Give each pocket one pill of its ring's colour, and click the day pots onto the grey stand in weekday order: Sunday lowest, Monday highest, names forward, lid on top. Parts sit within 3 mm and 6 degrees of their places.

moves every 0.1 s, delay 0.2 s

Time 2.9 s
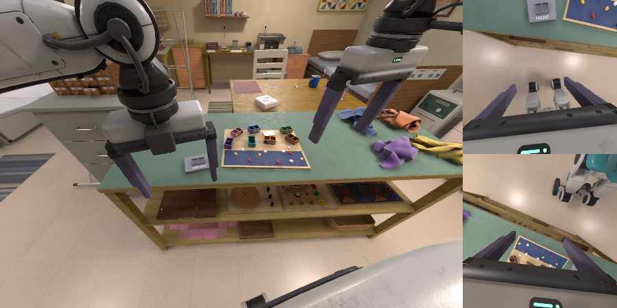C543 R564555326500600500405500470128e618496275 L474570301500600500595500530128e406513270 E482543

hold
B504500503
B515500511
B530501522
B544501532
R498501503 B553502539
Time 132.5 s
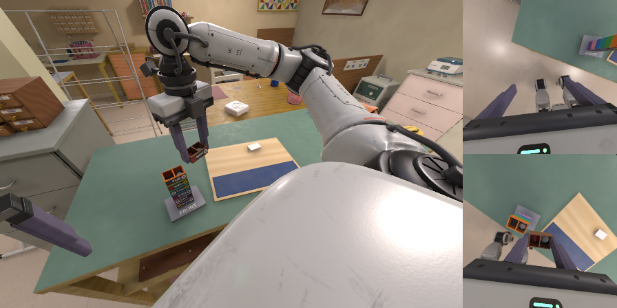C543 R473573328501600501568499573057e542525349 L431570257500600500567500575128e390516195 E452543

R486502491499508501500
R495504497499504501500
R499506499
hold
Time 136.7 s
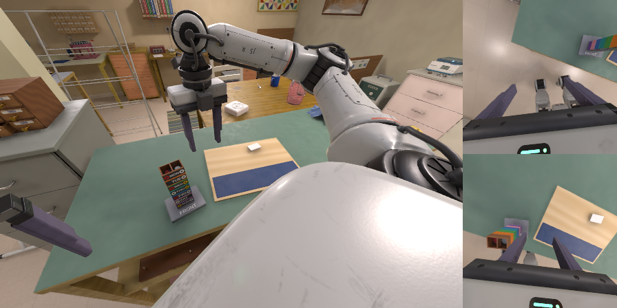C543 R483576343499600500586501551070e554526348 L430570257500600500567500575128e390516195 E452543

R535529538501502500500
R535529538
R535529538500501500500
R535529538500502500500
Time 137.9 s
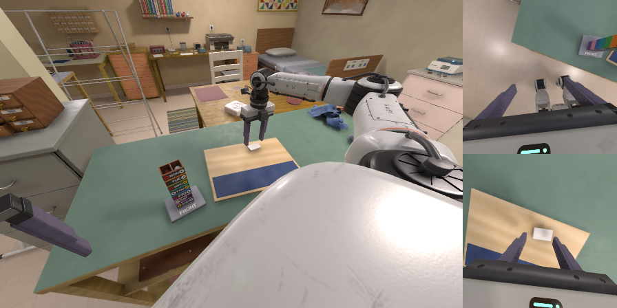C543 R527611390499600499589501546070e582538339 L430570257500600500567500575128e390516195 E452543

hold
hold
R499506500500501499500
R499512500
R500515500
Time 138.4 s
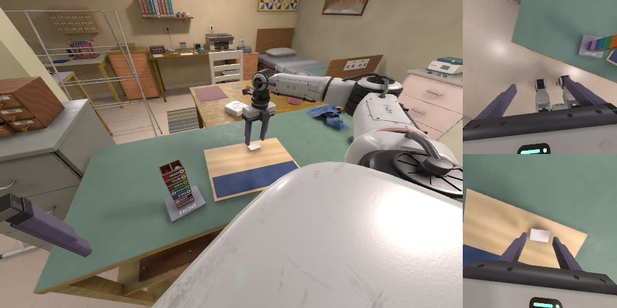C543 R528611391500600500589500546070e583538339 L430570257500600500567500575128e390516195 E452543

R500516499
R500513499
R500508500500500500478
R500504500
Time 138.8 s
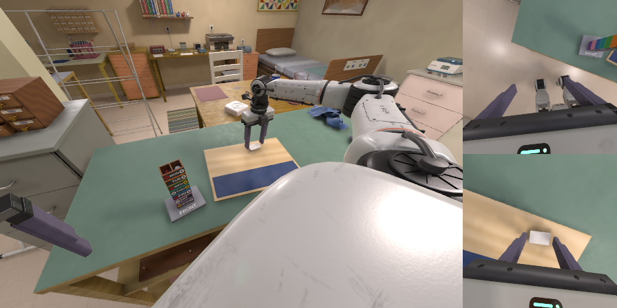C543 R528617390500600500589500545070e582539340 L430570257500600500567500575128e390516195 E452543

hold
R500500500
hold
hold
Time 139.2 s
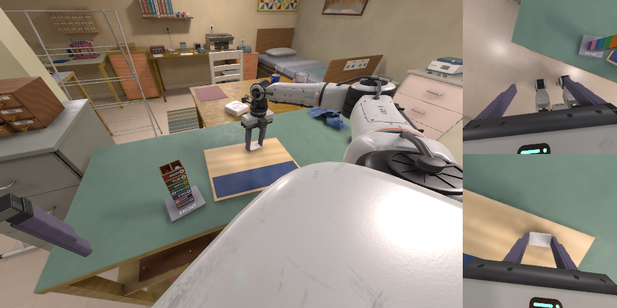C543 R528620390500600500589500545057e581540340 L430570257500600500567500575128e390516195 E452543

hold
R500497500
R500494500
R500486500
R498478498
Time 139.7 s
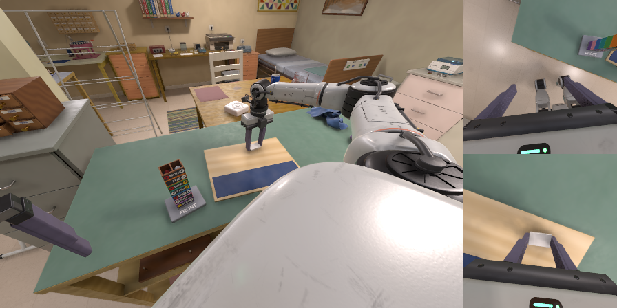C543 R527619390500600500589500545057e581540340 L430570257500600500567500575128e390516195 E452543

R491473490
R482471481500499500500e500492500 Le500500500
R471470470
R464469461500498500500
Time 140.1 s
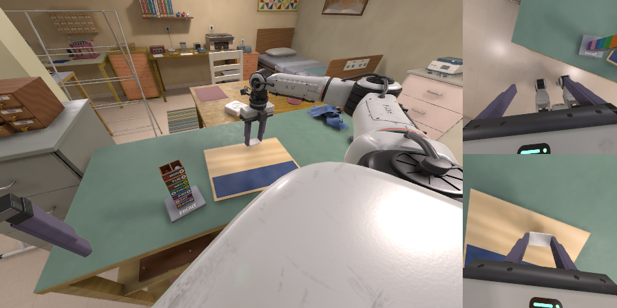C543 R525609387500600500589500545057e582538339 L430570257500600500567500575128e390516195 E452543

R461470458499498500500
R460470457
R459470457499498500500
R459470457
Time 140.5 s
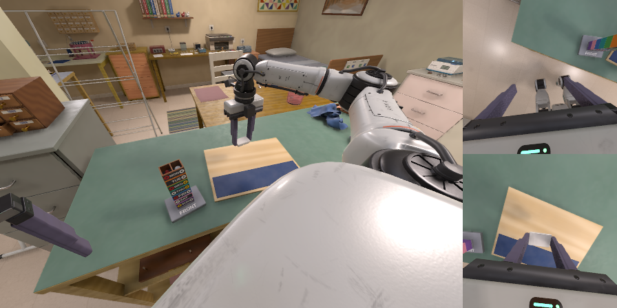C543 R509595371500600501588500548057e579535341 L430570257500600500567500575128e390516195 E452543

R459470457499498500500e465486511
R459471457e463482509
R460470457499498500500e459482507
R460471457
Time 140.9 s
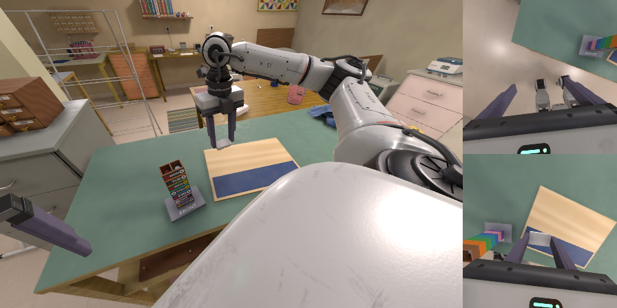C543 R491582352500600501587499550057e566531346 L430570257500600500567500575128e390516195 E452543

R460475457500498501500
R460480458500498501500
R463488461
R467495466499499500500
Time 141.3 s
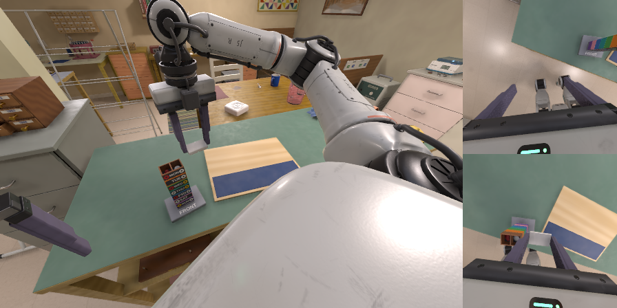C543 R473570333500600501585499552057e546523348 L430570257500600500567500575128e390516195 E452543

R478500477
R489502488
R496505496
R499506499
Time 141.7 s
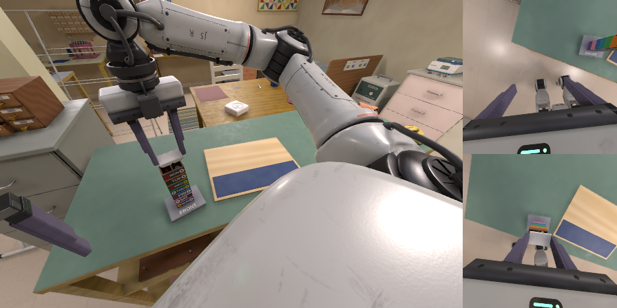C543 R461568320501600500585499553057e529519346 L431570257500600500567500575128e390516195 E452543

R500504500
hold
hold
R500505500500499500500
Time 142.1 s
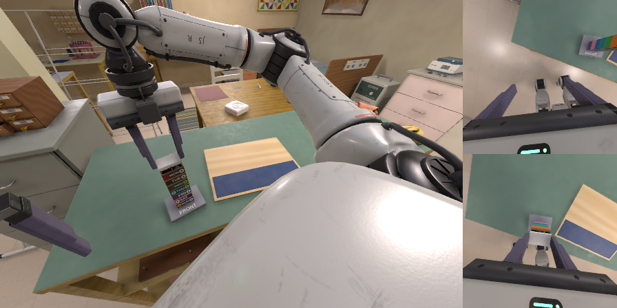C543 R460569319500600500585500553057e528520346 L430570257500600500567500575128e390516195 E452543

R500509500
R501509500
R501508500
R500508500
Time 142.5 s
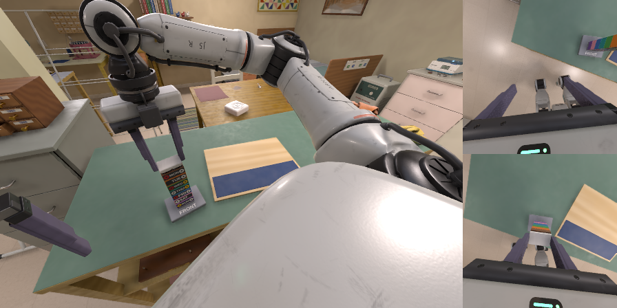C543 R461572319500600500584500554057e528521346 L430570257500600500567500575128e390516195 E452543

R500510501
R501520502499500499500
R502527502499500498500
R502521501
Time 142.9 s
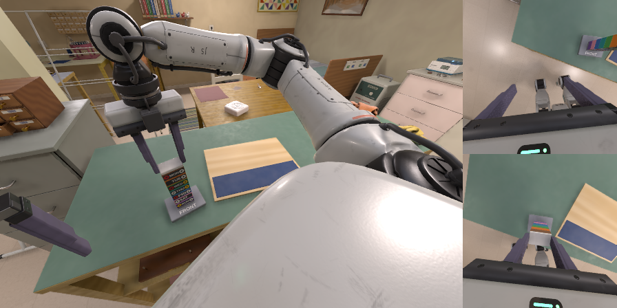C543 R460574320500600500584500554057e529522347 L430570257500600500567500575128e390516196 E452543

R502512501500500498500
R501506500500500499500
R501502500
R501500500500500500500
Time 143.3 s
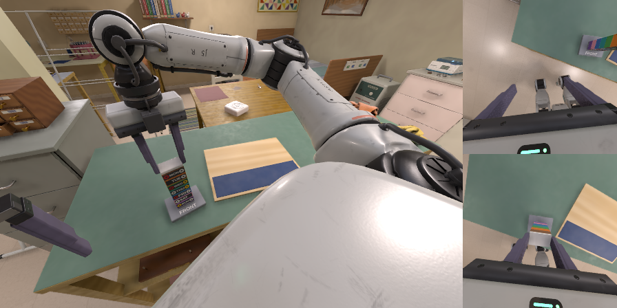C543 R460574320500600500584500554057e529522347 L430570257500600500567500575128e390516195 E452543

R501499500
hold
R500499500
hold
hold
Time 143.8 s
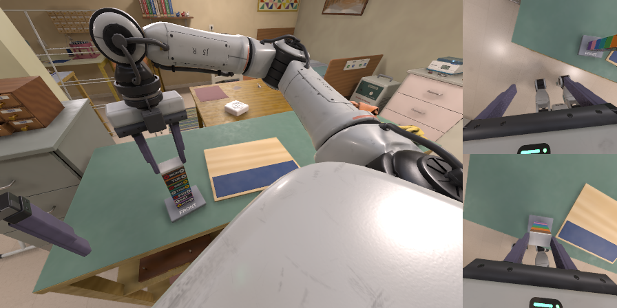C543 R461574320499600500584501554057e530522347 L430570257500600500567500575128e390516195 E452543

R500499500500500499513
hold
hold
hold
hold
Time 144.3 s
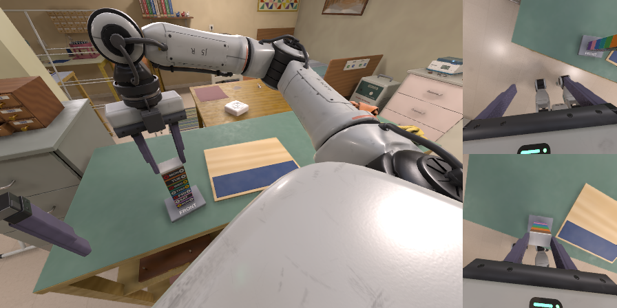C543 R460574320500600500584500554057e529522347 L431570257500600500567500575128e390516195 E452543

hold
R500499500
R500497500
R500492499
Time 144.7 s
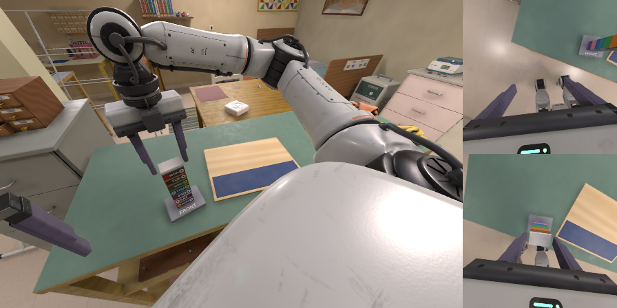C543 R461574320500600500584500554070e529522347 L430570257500600500567500575128e390516195 E452543

R501484499
R509478495e506485498
R520477489e516479498
R532481482e525481499
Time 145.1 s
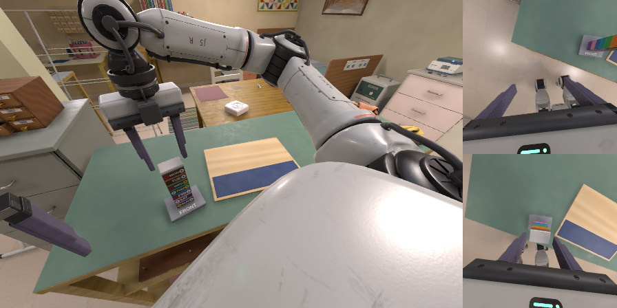C543 R461569319500600500584500554070e529521346 L431570257500600500567500575128e390516195 E452543

R540489478500500500500
R537495480
R524498487
R512500493
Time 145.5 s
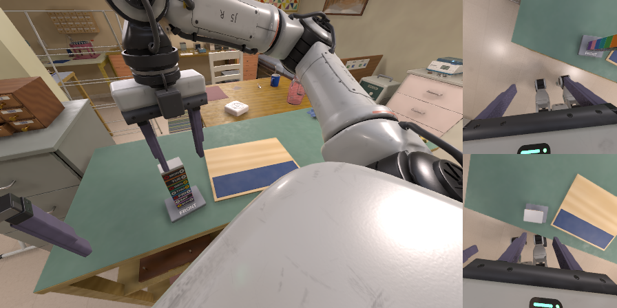C543 R476562311500600501584500554070e538514346 L430570257500600500567500575128e390516195 E452543

hold
hold
hold
hold
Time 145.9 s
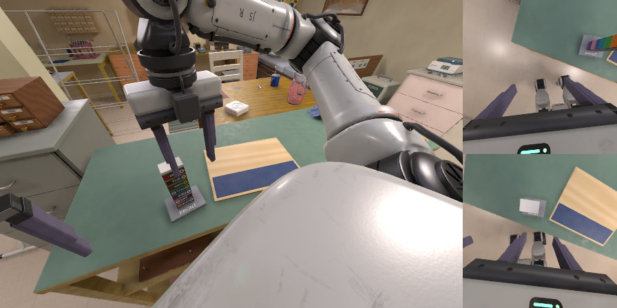C543 R480562309500600500584500554070e543514346 L430570257500600500567500575128e390516195 E452543

hold
hold
hold
hold
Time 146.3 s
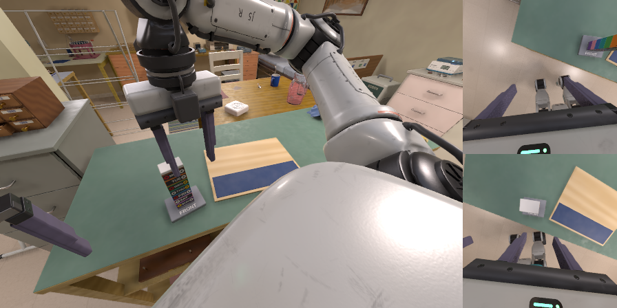C543 R480562309500600500584500554070e542514346 L430570257500600500567500575128e390516195 E452543

hold
hold
hold
hold
